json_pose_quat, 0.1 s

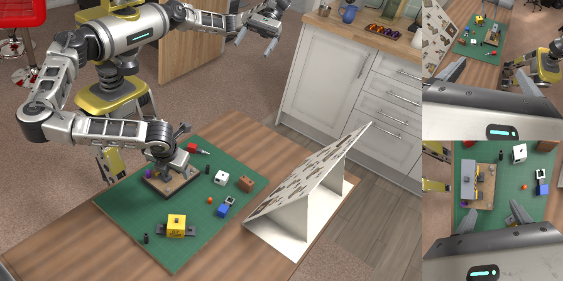R 461 -217 942, -10 40 -91, 97 24 0, 72. L 384 271 1141, 3 -80 -59, -100 -4 0, 110. Base. Camera 920 -766 1666, -41 65 -64, 79 60 10
{"right": {"position": [0.461, -0.217, 0.942], "rotation": [0.164, -0.603, -0.770, -0.129], "gripper": 0.072}, "left": {"position": [0.384, 0.271, 1.141], "rotation": [0.313, 0.643, -0.620, 0.324], "gripper": 0.110}, "base": [0.000, 0.000, 0.000]}

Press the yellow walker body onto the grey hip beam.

{"right": {"position": [0.504, -0.256, 0.926], "rotation": [0.131, -0.528, -0.835, -0.083]}, "left": {"position": [0.384, 0.271, 1.142]}}
